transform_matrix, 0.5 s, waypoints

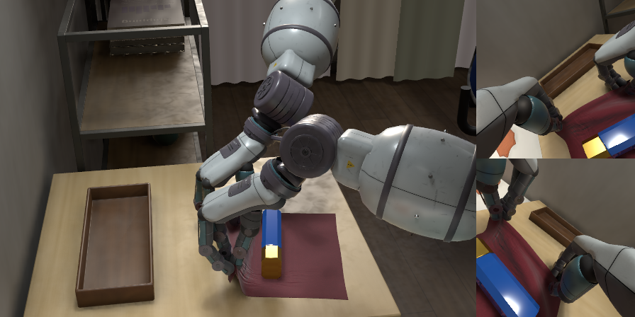R 715 249 20, 0 1 -100, 95 32 1, 8, tips 21 43 153, 30 73 154, 6 69 154. L 693 432 70, 3 1 -100, -100 -3 -3, 0, tips 22 -50 155, 30 -66 156, 6 -61 155. Camera 615 1312 757, 6 -87 -49, -100 -6 -2
right matrix: -0.318 0.948 0.004 0.715 0.948 0.318 0.009 0.249 0.007 0.006 -1.000 0.020; gripper: 0.008; thumb: 0.021 0.043 0.153; index: 0.030 0.073 0.154; middle: 0.006 0.069 0.154
left matrix: 0.034 -0.999 0.034 0.693 -0.999 -0.033 0.010 0.432 -0.009 -0.034 -0.999 0.070; gripper: 0.000; thumb: 0.022 -0.050 0.155; index: 0.030 -0.066 0.156; middle: 0.006 -0.061 0.155

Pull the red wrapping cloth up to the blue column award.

right matrix: -0.318 0.948 0.000 0.711 0.948 0.318 0.002 0.246 0.002 0.001 -1.000 0.013; gripper: 0.000; thumb: 0.021 0.049 0.153; index: 0.030 0.063 0.155; middle: 0.006 0.061 0.154
left matrix: 0.034 -0.999 0.033 0.695 -0.999 -0.033 0.010 0.431 -0.009 -0.033 -0.999 0.070; thumb: 0.023 -0.069 0.148; index: 0.029 -0.054 0.151; middle: 0.006 -0.056 0.152
